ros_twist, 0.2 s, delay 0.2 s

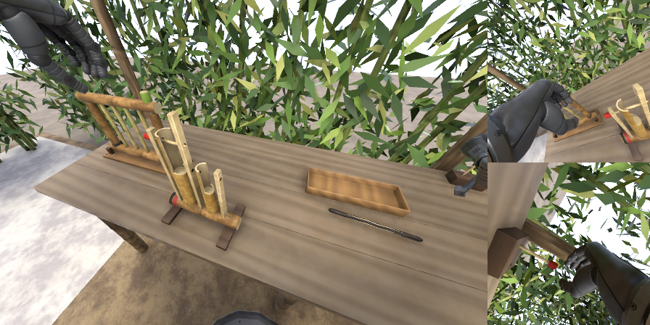R 633 -791 149, 22 -97 -13, 98 22 1, 29, tips 15 25 124, 21 69 126, 4 69 125, -13 70 121, -27 72 109. L 460 298 414, 26 -4 -97, -95 17 -26, 31, tips 15 -24 124, 21 -70 125, 3 -70 126, -13 -71 121, -28 -73 109. Base. Camera 163 4 493, 74 5 -67, 6 -100 -1

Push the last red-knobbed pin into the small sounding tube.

right_twist: {linear: {x: -0.001, y: 0.006, z: -0.039}, angular: {x: 0.00, y: 0.00, z: 0.00}}
right_gripper: {position: 0.030}
right_thumb: {thumb_x: 0.000, thumb_y: 0.000, thumb_z: 0.000}
right_index: {index_x: 0.000, index_y: 0.000, index_z: 0.000}
right_middle: {middle_x: 0.000, middle_y: 0.000, middle_z: 0.000}
right_ring: {ring_x: 0.000, ring_y: 0.000, ring_z: 0.000}
right_little: {little_x: 0.000, little_y: 0.000, little_z: 0.000}
left_twist: {linear: {x: 0.000, y: 0.000, z: 0.000}, angular: {x: 0.00, y: 0.00, z: 0.00}}
left_gripper: {position: 0.032}
left_thumb: {thumb_x: 0.000, thumb_y: 0.000, thumb_z: 0.000}
left_index: {index_x: 0.000, index_y: 0.000, index_z: 0.000}
left_middle: {middle_x: 0.000, middle_y: 0.000, middle_z: 0.000}
left_ring: {ring_x: 0.000, ring_y: 0.000, ring_z: 0.000}
left_little: {little_x: 0.000, little_y: 0.000, little_z: 0.000}
cmd_vel: {linear: {x: 0.000, y: 0.000}, angular: {z: 0.00}}
